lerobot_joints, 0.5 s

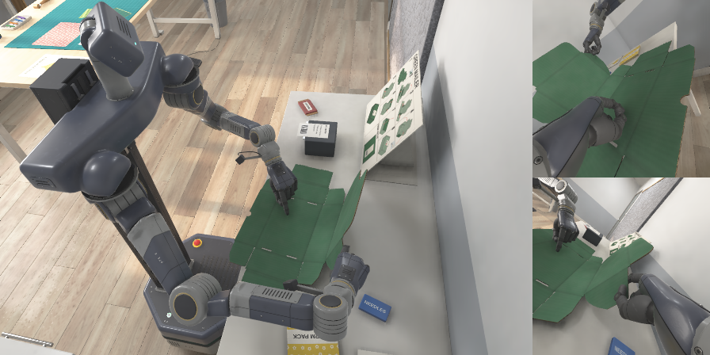R joints 33 67 -45 42 98 -87 -78, 623 -202 113, 8 34 -94, 21 91 35, 0, tips 34 74 95, 28 109 121, 5 40 64, -10 37 59, -22 37 55. L joints 84 36 -106 115 53 -52 -22, 407 81 3, 16 -21 -97, -60 75 -26, 0, tips 33 -78 95, 27 -95 126, 6 -40 64, -10 -37 59, -22 -37 55. Torso joints 518. Base. Camera 592 -653 973, -20 64 -74, 97 21 -8
{"right_j1.pos": 32.9, "right_j2.pos": 67.3, "right_j3.pos": -44.8, "right_j4.pos": 41.9, "right_j5.pos": 97.6, "right_j6.pos": -87.4, "right_j7.pos": -78.2, "right_grip.pos": 0, "right_thumb_x.pos": 34.3, "right_thumb_y.pos": 74.4, "right_thumb_z.pos": 95.5, "right_index_x.pos": 27.9, "right_index_y.pos": 109.0, "right_index_z.pos": 121.4, "right_middle_x.pos": 5.5, "right_middle_y.pos": 40.3, "right_middle_z.pos": 64.3, "right_ring_x.pos": -9.8, "right_ring_y.pos": 37.4, "right_ring_z.pos": 59.2, "right_little_x.pos": -21.8, "right_little_y.pos": 37.2, "right_little_z.pos": 54.7, "left_j1.pos": 83.9, "left_j2.pos": 35.6, "left_j3.pos": -106.2, "left_j4.pos": 115.3, "left_j5.pos": 52.7, "left_j6.pos": -52.3, "left_j7.pos": -22.0, "left_grip.pos": 0, "left_thumb_x.pos": 32.7, "left_thumb_y.pos": -77.9, "left_thumb_z.pos": 94.6, "left_index_x.pos": 27.1, "left_index_y.pos": -95.0, "left_index_z.pos": 126.0, "left_middle_x.pos": 5.7, "left_middle_y.pos": -39.8, "left_middle_z.pos": 63.9, "left_ring_x.pos": -10.1, "left_ring_y.pos": -37.3, "left_ring_z.pos": 58.7, "left_little_x.pos": -21.9, "left_little_y.pos": -37.3, "left_little_z.pos": 54.6, "t1.pos": 518.0, "forward.pos": 0.0, "left.pos": 0.0, "turn_left.pos": 0.0}

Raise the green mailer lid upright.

{"right_j1.pos": 34.0, "right_j2.pos": 59.3, "right_j3.pos": -42.7, "right_j4.pos": 39.3, "right_j5.pos": 102.2, "right_j6.pos": -84.3, "right_j7.pos": -87.5, "right_grip.pos": 0, "right_thumb_x.pos": 30.4, "right_thumb_y.pos": 82.0, "right_thumb_z.pos": 91.4, "right_index_x.pos": 32.3, "right_index_y.pos": 104.5, "right_index_z.pos": 122.8, "right_middle_x.pos": 5.5, "right_middle_y.pos": 40.3, "right_middle_z.pos": 64.2, "right_ring_x.pos": -9.8, "right_ring_y.pos": 37.3, "right_ring_z.pos": 59.2, "right_little_x.pos": -21.4, "right_little_y.pos": 37.3, "right_little_z.pos": 55.4, "left_j1.pos": 84.8, "left_j2.pos": 36.7, "left_j3.pos": -109.2, "left_j4.pos": 122.1, "left_j5.pos": 45.7, "left_j6.pos": -60.5, "left_j7.pos": -13.5, "left_grip.pos": 0, "left_thumb_x.pos": 32.9, "left_thumb_y.pos": -77.2, "left_thumb_z.pos": 95.1, "left_index_x.pos": 26.6, "left_index_y.pos": -92.5, "left_index_z.pos": 125.6, "left_middle_x.pos": 5.7, "left_middle_y.pos": -39.8, "left_middle_z.pos": 63.9, "left_ring_x.pos": -10.2, "left_ring_y.pos": -37.0, "left_ring_z.pos": 59.0, "left_little_x.pos": -21.7, "left_little_y.pos": -37.7, "left_little_z.pos": 54.5, "t1.pos": 518.9, "forward.pos": -0.1, "left.pos": 0.1, "turn_left.pos": 0.0}
